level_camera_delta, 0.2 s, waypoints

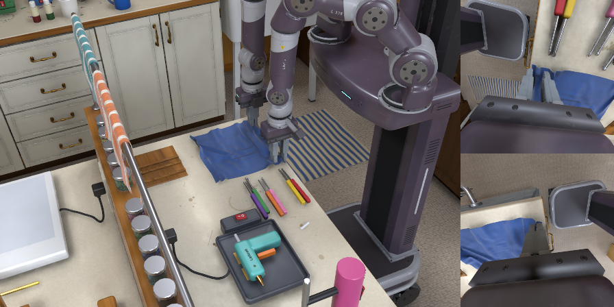R 28 959 1300, -1 100 0, 93 1 38, 2. L 98 963 1130, 1 100 0, -93 0 -38, 20. Base. Camera 1780, -3 64 77, 100 4 0

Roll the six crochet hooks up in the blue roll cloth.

R500500500500500500501 L500497500 B500500500
